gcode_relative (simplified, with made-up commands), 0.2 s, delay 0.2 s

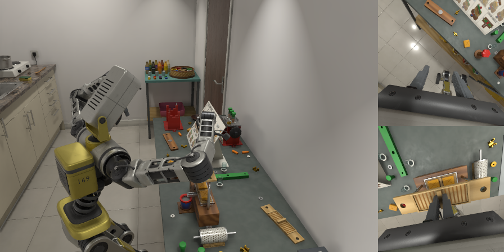R 401 -277 250, 0 0 -100, -51 -86 0, 9. L 295 271 333, 30 0 -96, 0 -100 0, 57. Base. Camera -307 -1011 911, 58 69 -43, 77 -63 2

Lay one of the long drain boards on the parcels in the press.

T1 G91 G1 X0.1 Y0.2 Z-3.2 A0.0 B0.0 C0.0 S7.5
